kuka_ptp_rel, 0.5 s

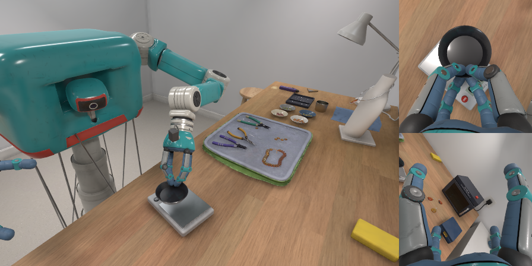R joints -10 51 26 139 77 -39 83, 410 -338 246, 85 52 -7, 52 -86 2, 126, tips 0 -73 123, 72 0 123, 0 72 123, -72 0 123. L joints 65 31 -59 106 -120 65 -26, 462 -29 81, 28 -55 -79, -37 -82 44, 5, tips 0 9 123, 8 0 123, 0 -9 122, -8 0 123. Torso joints 455. Camera 754 -365 480, -48 72 -50, 82 57 4

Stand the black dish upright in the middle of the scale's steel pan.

R: PTP_REL {A1 0.03, A2 0.00, A3 -0.03, A4 0.02, A5 -0.07, A6 -0.01, A7 0.06}
L: PTP_REL {A1 -3.14, A2 1.34, A3 -1.11, A4 -2.05, A5 -2.74, A6 -2.15, A7 0.13}
L: GRIP(0.0)
